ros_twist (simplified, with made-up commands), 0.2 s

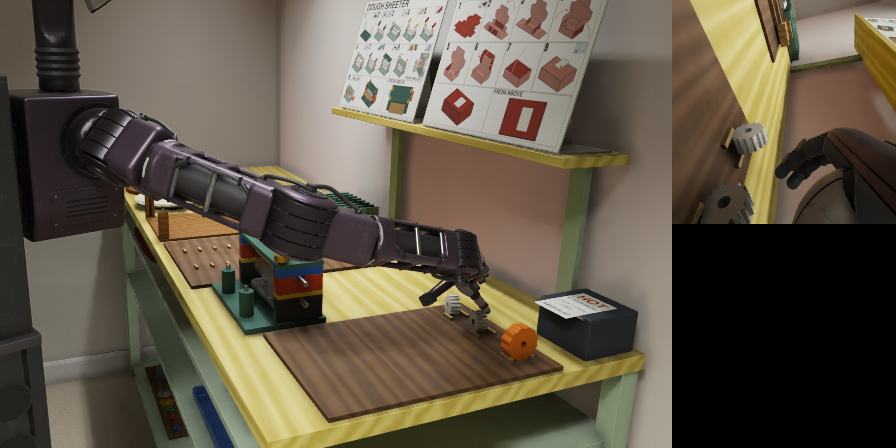R 562 -483 73, 60 -20 -77, 54 82 21, 50, tips 12 8 104, 20 70 105, 5 71 105, -9 34 55, -18 33 50. Base. Camera -362 -1057 486, 68 69 -26, 72 -70 3

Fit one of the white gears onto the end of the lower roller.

twist: {linear: {x: 0.004, y: 0.000, z: -0.042}, angular: {x: 0.00, y: -0.05, z: 0.11}}
gripper: {position: 0.050}
thumb: {thumb_x: 0.000, thumb_y: 0.000, thumb_z: 0.000}
index: {index_x: 0.000, index_y: 0.000, index_z: 0.000}
middle: {middle_x: 0.000, middle_y: 0.000, middle_z: 0.000}
ring: {ring_x: 0.000, ring_y: 0.000, ring_z: 0.000}
little: {little_x: 0.000, little_y: 0.000, little_z: 0.000}
cmd_vel: {linear: {x: 0.000, y: 0.000}, angular: {z: 0.00}}
